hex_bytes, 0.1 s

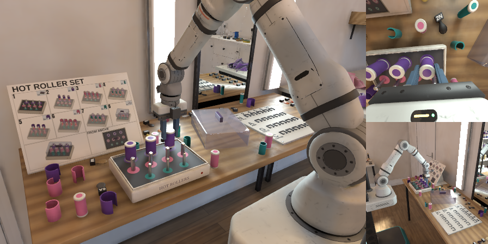R -35 430 835, -1 100 1, 84 0 54, 37. Base. Camera 533, 1 41 91, 100 -3 0

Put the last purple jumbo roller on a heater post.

802800830800800800C13800800800
